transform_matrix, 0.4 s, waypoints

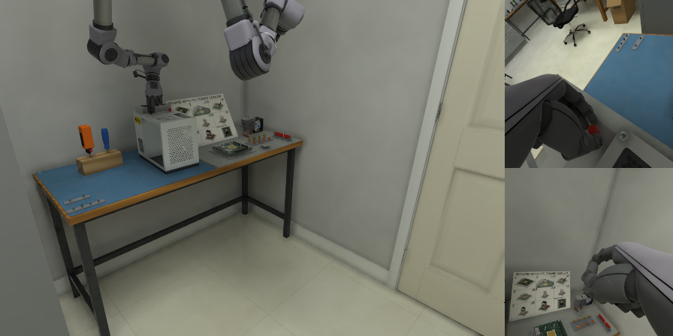R 418 -141 1331, 13 60 -79, 75 46 47, 0, tips 33 78 95, 26 110 121, 5 40 64, -11 38 58, -27 36 55. L 301 412 1026, 5 16 -99, 64 75 16, 15, tips 16 -31 124, 22 -61 125, 5 -60 124, -12 -43 56, -28 -41 51. Base. Camera -707 -829 1353, 78 50 -38, 54 -84 1
right matrix: -0.645 0.754 0.128 0.418 0.657 0.460 0.597 -0.141 0.391 0.469 -0.792 1.331; gripper: 0.000; thumb: 0.033 0.078 0.095; index: 0.026 0.110 0.121; middle: 0.005 0.040 0.064; ring: -0.011 0.038 0.058; little: -0.027 0.036 0.055
left matrix: -0.763 0.644 0.053 0.301 0.643 0.749 0.161 0.412 0.064 0.157 -0.986 1.026; gripper: 0.015; thumb: 0.016 -0.031 0.124; index: 0.022 -0.061 0.125; middle: 0.005 -0.060 0.124; ring: -0.012 -0.043 0.056; little: -0.028 -0.041 0.051
base: 0.000 0.000 0.000

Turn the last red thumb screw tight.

right little: -0.027 0.035 0.055
left matrix: -0.868 0.494 0.051 0.301 0.495 0.853 0.166 0.413 0.039 0.170 -0.985 1.026; gripper: 0.019; thumb: 0.016 -0.029 0.124; index: 0.022 -0.064 0.125; middle: 0.005 -0.062 0.125; ring: -0.012 -0.040 0.063; little: -0.028 -0.039 0.055
